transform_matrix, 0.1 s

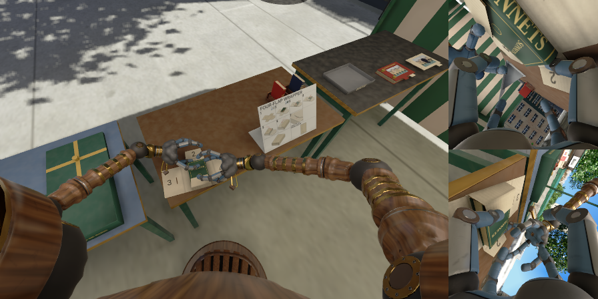R 536 152 104, -5 96 -29, 41 29 87, 114, tips 0 -66 179, 67 0 178, 0 67 179, -67 0 179. L 631 219 78, 29 -84 -46, -15 43 -89, 127, tips 0 72 179, 76 0 179, 0 -75 179, -76 0 179. Base. Camera 106 8 948, 55 5 -84, 9 -100 0
right matrix: -0.912 0.407 -0.050 0.536 0.075 0.286 0.955 0.152 0.403 0.867 -0.292 0.104; gripper: 0.114; thumb: 0.000 -0.066 0.179; index: 0.067 0.000 0.178; middle: 0.000 0.067 0.179; ring: -0.067 0.000 0.179
left matrix: -0.944 -0.154 0.293 0.631 -0.331 0.432 -0.839 0.219 0.002 -0.889 -0.459 0.078; gripper: 0.127; thumb: 0.000 0.072 0.179; index: 0.076 0.000 0.179; middle: 0.000 -0.075 0.179; ring: -0.076 0.000 0.179
base: 0.000 0.000 0.000

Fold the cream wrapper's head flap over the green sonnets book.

right matrix: -0.911 0.408 -0.052 0.535 0.074 0.287 0.955 0.152 0.405 0.867 -0.292 0.099; gripper: 0.116; thumb: 0.000 -0.068 0.179; index: 0.068 0.000 0.178; middle: 0.000 0.067 0.178
left matrix: -0.944 -0.152 0.292 0.631 -0.329 0.430 -0.841 0.219 0.002 -0.890 -0.456 0.076; gripper: 0.140; thumb: 0.000 0.085 0.179; ring: -0.076 0.001 0.179
